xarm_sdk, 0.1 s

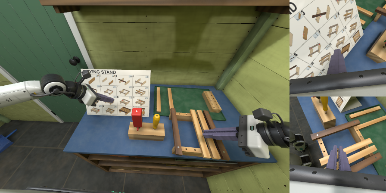R 358 -249 944, 31 50 -81, 85 -52 1, 6. L 510 232 952, 48 -41 -77, -65 -76 0, 0. Base. Head 5 45. Camera 151 7 1357, 70 6 -71, 9 -100 0
right.set_servo_cartesian([357.6, -248.7, 943.6, 179.5, -36.1, 58.8])
right.set_gripper_position(41)
left.set_servo_cartesian([509.7, 232.3, 951.6, -179.8, -39.4, -41.0])
left.set_gripper_position(0)
base.move(0.0, 0.0, 0.0)
head.move(5.1, 44.9)

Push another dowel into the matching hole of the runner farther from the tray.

right.set_servo_cartesian([321.1, -223.6, 929.2, 180.2, -36.4, 62.9])
right.set_gripper_position(0)
left.set_servo_cartesian([509.6, 232.1, 951.8, -179.8, -39.4, -41.0])
